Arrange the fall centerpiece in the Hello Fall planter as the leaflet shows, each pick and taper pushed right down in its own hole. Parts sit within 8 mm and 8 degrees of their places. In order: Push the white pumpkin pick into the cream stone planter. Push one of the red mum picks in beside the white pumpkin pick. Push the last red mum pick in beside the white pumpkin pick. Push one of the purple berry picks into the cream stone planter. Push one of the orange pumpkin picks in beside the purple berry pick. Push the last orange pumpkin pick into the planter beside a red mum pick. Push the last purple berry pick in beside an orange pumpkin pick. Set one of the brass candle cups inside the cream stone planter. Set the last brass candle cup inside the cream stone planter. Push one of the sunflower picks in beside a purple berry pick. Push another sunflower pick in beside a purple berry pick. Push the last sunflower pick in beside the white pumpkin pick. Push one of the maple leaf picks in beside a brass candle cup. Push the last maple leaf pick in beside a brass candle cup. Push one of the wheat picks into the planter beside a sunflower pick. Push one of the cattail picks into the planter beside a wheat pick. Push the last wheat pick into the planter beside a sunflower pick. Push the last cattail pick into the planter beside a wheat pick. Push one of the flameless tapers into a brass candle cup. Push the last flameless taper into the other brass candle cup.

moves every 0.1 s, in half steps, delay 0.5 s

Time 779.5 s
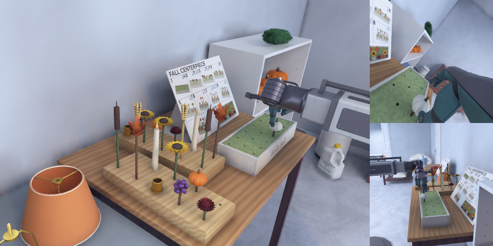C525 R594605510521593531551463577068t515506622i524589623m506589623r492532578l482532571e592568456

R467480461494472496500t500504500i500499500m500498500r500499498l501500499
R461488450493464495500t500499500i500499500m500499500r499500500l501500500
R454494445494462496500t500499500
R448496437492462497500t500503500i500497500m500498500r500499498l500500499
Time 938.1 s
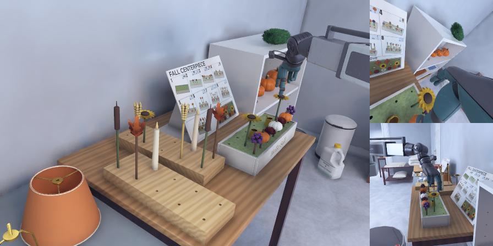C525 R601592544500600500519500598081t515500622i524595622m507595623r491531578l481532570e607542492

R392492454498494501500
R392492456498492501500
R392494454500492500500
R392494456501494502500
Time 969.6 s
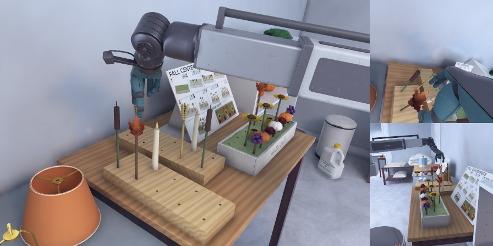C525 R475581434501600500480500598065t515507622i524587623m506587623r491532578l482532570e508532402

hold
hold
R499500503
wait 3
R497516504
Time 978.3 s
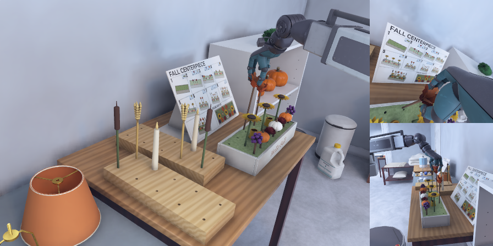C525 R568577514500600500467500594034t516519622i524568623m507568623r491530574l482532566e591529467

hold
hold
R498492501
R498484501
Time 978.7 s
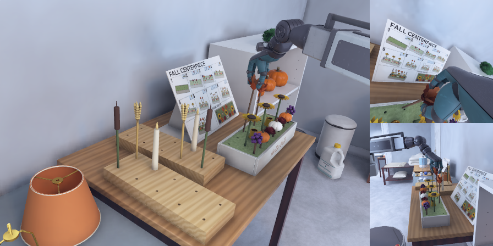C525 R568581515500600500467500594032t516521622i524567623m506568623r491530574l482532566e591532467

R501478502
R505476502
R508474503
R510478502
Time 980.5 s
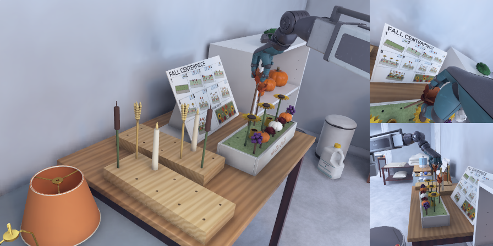C525 R570575515500600500467500594031t515521622i524566623m507567623r491530574l482532566e593527467

R499516503
R498510501
hold
hold
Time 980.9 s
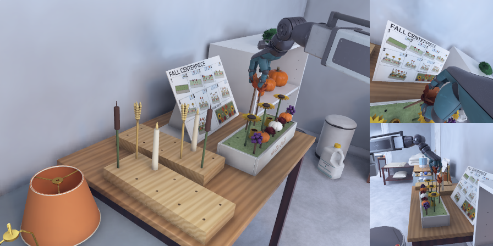C525 R569580514500600500467500594031t515521622i524566623m507567623r491530574l482532566e592531467

hold
hold
R497516504
R495530507
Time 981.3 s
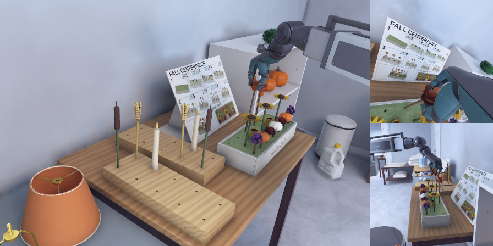C525 R569582515500600500467500594031t515521622i524566623m507567623r491530574l482532566e592533467

R493536508
R494532505
R495518503
hold
R497502499
hold
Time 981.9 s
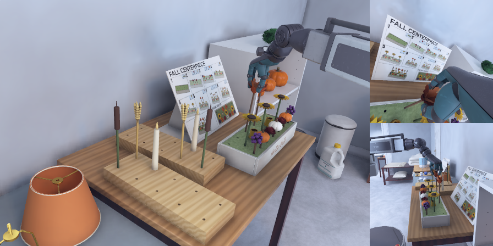C525 R568586516500600500467500594031t515521622i524566623m507567623r491530574l482532566e591537468

hold
Rt500502500l501500500
Rt500501500i500499500m500499500
Rt500499500i500501500m500501500r500500501l500500501
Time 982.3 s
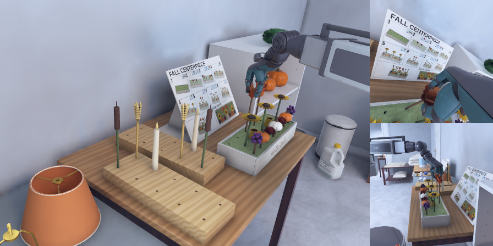C525 R568589516500600500467500594031t515521622i524566623m507567623r491530574l482532566e591539468

Rr500500501l500500501
Rt500499500i500501500m500502500r500500499
Rt500499500i500502500r500500499
Rt500497500i500503500m500503500
Rt500494500i500509500m500508500r500500501l500500501
Rt500491500i500513500m500512500r500501502l500501502
Rt500490500i500514500m500514500r500501503
Rt500492500i500510500m500510500l500501502
Rt500497500l501500502
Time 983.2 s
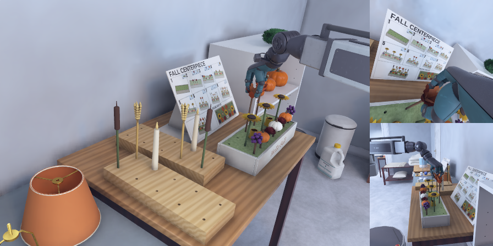C525 R568589516500600500467500594035t515519622i524569623m507569623r491530574l482532567e591539468

Rl501500502
Rt500502500
Rl500500501
hold
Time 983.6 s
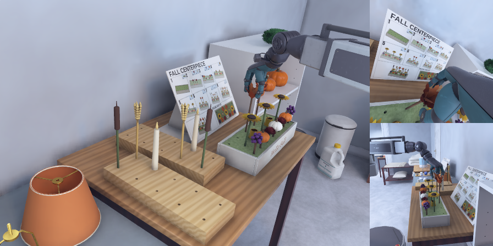C525 R568589516500600500467500594059t515509622i524583623m507583623r491531577l482532568e591539468

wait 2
R498472501
R497446499
R494434496
R486440489t500501500i500499500m500498500
R464452473t500505500i500495500m500495500
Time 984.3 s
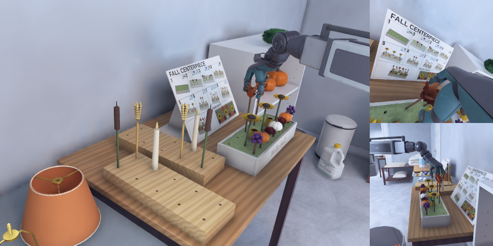C525 R568589516500600500467500594063t515509622i524587623m507586623r492531578l482532570e591539468

R441466454501500497500t500508500i500492500m500492500
R422482439502500495500t500510500i500490500m500490500
R411492431502500495500t500508500i500496500m500495500
R407498428502500495500t500505500i500496500m500496500
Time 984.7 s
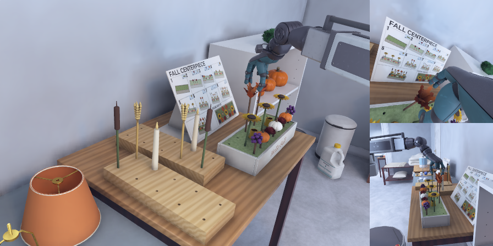C525 R568580516500600500467500594063t515509622i524587623m507586623r492531578l482532570e591532468

R407498428502500495500t500495500
R405500427t500495500i500496500m500498500r500499497l501500499
R407500428501500497500t500497500i500498500r499500500l500500501
R407500426500500496500t500504500r500500501
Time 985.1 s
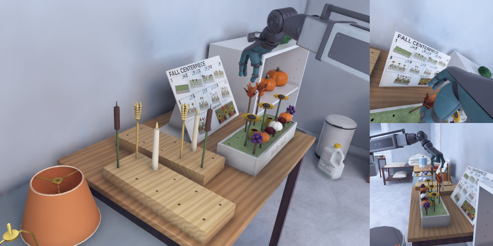C525 R557573507502600501467500595047t515516622i524579623m507578623r492531578l482532570e582525461

R408500430500500496500t500505500r500500501
R408502430502500495500i500499500m500498500r500500498l501500499
R411506431502498495500i499500500m499500500r500500499l501500500
R422516439500498496500t500501500m500501500
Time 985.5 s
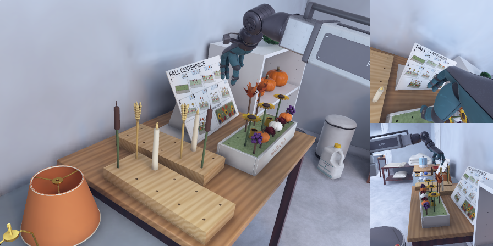C525 R538572492506600502468500595043t515516622i524574623m507574623r492531578l482532570e565525448

R440528457i500501500m500501500
R465538475
R486542489
R496528497
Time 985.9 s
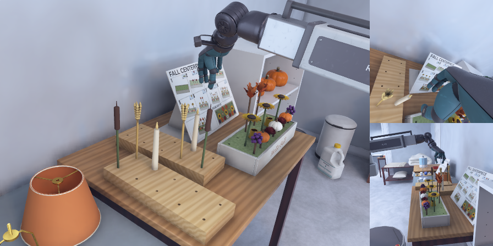C525 R519572477509599504468499595038t515520622i524573623m507573623r491531578l482532570e547525435

hold
hold
hold
hold
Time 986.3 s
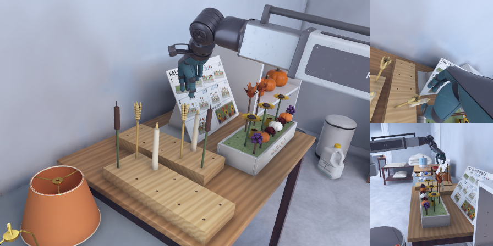C525 R506579467512599504468500595038t515521622i524574623m506574623r491531578l482532570e535531427

hold
hold
R501502502
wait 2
R498500501
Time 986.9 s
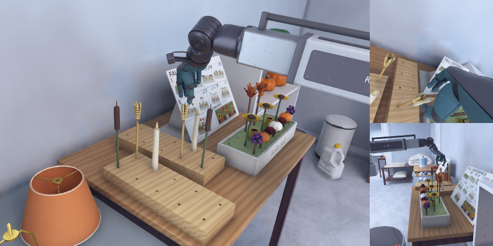C525 R506581466511599504467500595038t515521622i524574623m506574623r491531578l482532570e535532427

hold
R498502501
R497518499
R499538498
R499546498
R498546501t500502500i500497500m500498500
R498540501i500498500m500499500
R498534501t500504500i500497500m500498500r500499498l501500499
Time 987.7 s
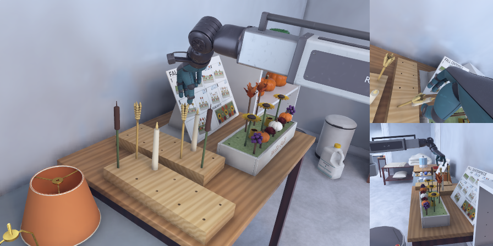C525 R506582467511599504467500595038t515521622i524574623m506574623r491531578l482532570e535533427

R500520500m500498500r500500499l500501501
Rt500503499i500497499r500500499l500501500
Rt500501500i500499500r500500501l500501501
Rt500501500i500498500m500499500
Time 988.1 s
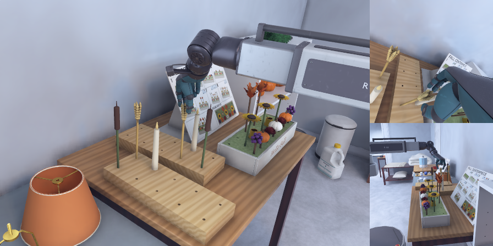C525 R506590466511599504467500595037t515521622i524573623m506573623r491531578l482532570e535539427

Rt500504500i500497500m500495500
R498500501i500495500
Rt500504500i500496500m500495500r500500499
Rt500504500i500496500m500495500
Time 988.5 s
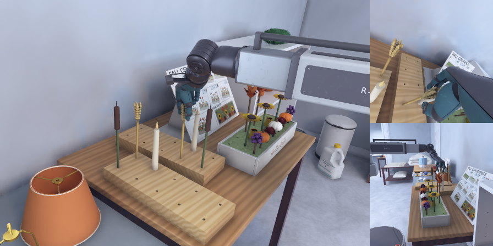C525 R507595466511599504467500595029t515526622i524569623m506570623r491531578l482533570e535543427

Rt500504500i500495499m500495500
Rt499504500m500495500
Rt500499500i500499500m500495500
Rt500499500i500503501m500495500
Rt500504499i500501500m500499499r500500499l501500500
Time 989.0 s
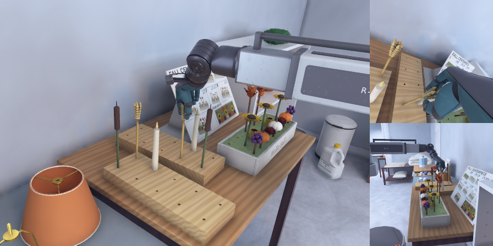C525 R506595466511599504467500595020t516530622i524564623m506565623r491531578l482533570e535543427

Rr500499497l501499498
Rt500506499i500499500m500500499r500499496l501499497
Rm500498499
Rt500503499m500497499r500500497l501500498
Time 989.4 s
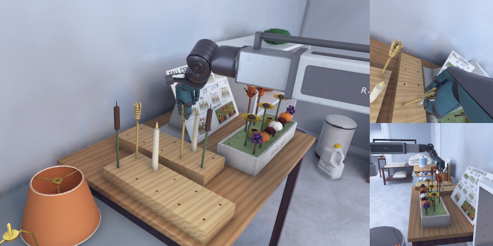C525 R506595466511599504467500595015t515530622i524562623m506559623r491531578l482533570e535543427

hold
R498496501
R498472501
R499448503
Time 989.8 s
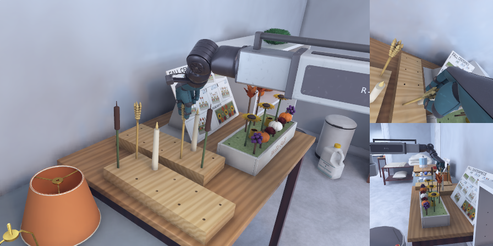C525 R506595466511599504467500595014t515533622i524563623m506560623r492530575l482532567e535543427

R500434509
R499434521
R497446551500502500500
R497460582500506500500
R510474600500506500500
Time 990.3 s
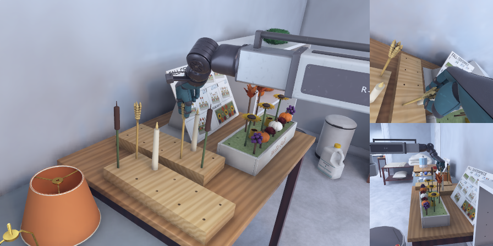C525 R506592466511599504467500595014t515533622i524563623m506560623r492531574l483532566e535541427

R532478603502506499500
R561478586502506499500
R586474568502508499500
R600474546500508500500
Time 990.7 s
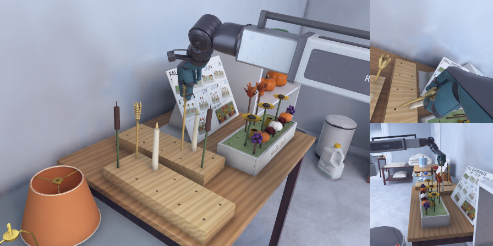C525 R506579471511599504468500595014t515533622i524563623m506560623r492531574l483532566e535530431

R608476533500506500500
R611478520502506499500
R608480515502506499500
R596486512501506497500
